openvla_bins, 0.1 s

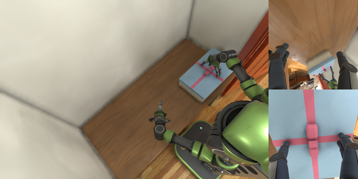R 578 -151 1248, 17 45 88, 66 61 -44, 126, tips 0 -75 146, 12 74 146, -12 74 146. L 214 157 1162, 39 -12 91, -33 -94 2, 126, tips 0 75 146, 12 -74 146, -12 -74 146. Base. Camera 1257, -15 -43 -89

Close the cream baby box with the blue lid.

128 127 125 128 128 128 255 128 128 128 128 128 128 128 128 128 128 128 128 128 128 128 255 128 128 128 128 128 128 128 128 128 128 128 128
